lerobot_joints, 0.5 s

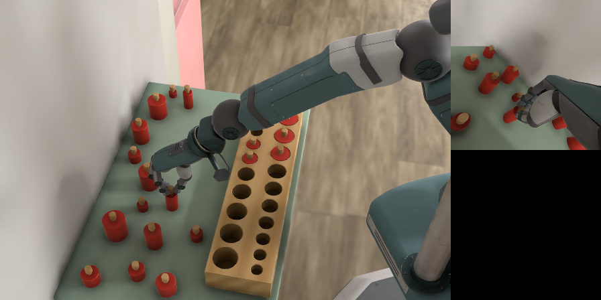R joints -69 27 99 12 0, 265 591 70, 3 7 -100, 35 93 8, 7, tips 15 35 124, 24 55 126, 6 57 125. Torso joints 438. Base. Camera -516 673 1062, 64 -17 -75, -27 -96 -2
{"j1.pos": -69.5, "j2.pos": 27.0, "j3.pos": 99.0, "j4.pos": 12.4, "j5.pos": -0.1, "grip.pos": 7, "thumb_x.pos": 15.1, "thumb_y.pos": 34.6, "thumb_z.pos": 124.0, "index_x.pos": 24.0, "index_y.pos": 55.2, "index_z.pos": 125.8, "middle_x.pos": 6.2, "middle_y.pos": 57.0, "middle_z.pos": 125.1, "t1.pos": 438.3, "forward.pos": 0.0, "left.pos": 0.0, "turn_left.pos": 0.0}

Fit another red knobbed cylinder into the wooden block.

{"j1.pos": -67.5, "j2.pos": 21.7, "j3.pos": 101.9, "j4.pos": 14.9, "j5.pos": 0.0, "grip.pos": 0, "thumb_x.pos": 16.1, "thumb_y.pos": 47.1, "thumb_z.pos": 119.8, "index_x.pos": 22.6, "index_y.pos": 48.2, "index_z.pos": 122.8, "middle_x.pos": 5.9, "middle_y.pos": 50.8, "middle_z.pos": 122.1, "t1.pos": 438.3, "forward.pos": -0.2, "left.pos": 0.0, "turn_left.pos": 0.0}
